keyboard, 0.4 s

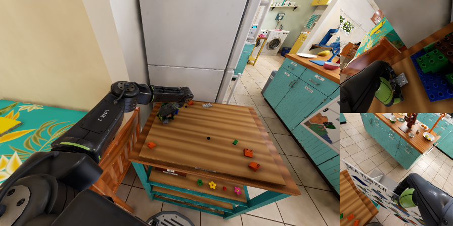R 641 71 132, -35 91 23, 93 32 18, 0, tips 14 40 125, 18 53 126, 4 53 125, -13 51 121, -27 51 109. L -26 504 507, 0 100 0, 100 0 -5, 15, tips 17 -26 106, 17 -68 108, 6 -43 74, -10 -40 66, -22 -39 59. Base. Head 24 41. Camera 1360, 0 66 75, 100 0 0

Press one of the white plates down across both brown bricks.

L> d1 f2 x8 thumb 0 -1 0 index 1 5 0
